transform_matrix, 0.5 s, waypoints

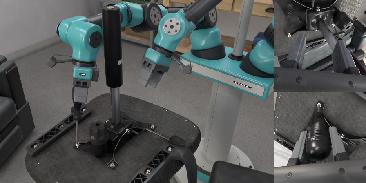R 892 -114 972, 26 3 -97, -64 -74 -19, 33. L 720 16 1000, 47 -13 -87, 88 8 47, 49. Camera 1319 519 1450, -63 -57 -53, -67 74 0
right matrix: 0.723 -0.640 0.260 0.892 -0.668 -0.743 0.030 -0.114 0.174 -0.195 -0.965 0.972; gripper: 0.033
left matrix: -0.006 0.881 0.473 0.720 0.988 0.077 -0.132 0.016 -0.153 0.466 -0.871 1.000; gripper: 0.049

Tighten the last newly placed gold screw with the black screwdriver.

right matrix: 0.768 -0.585 0.260 0.890 -0.613 -0.789 0.036 -0.113 0.184 -0.188 -0.965 0.976; gripper: 0.000
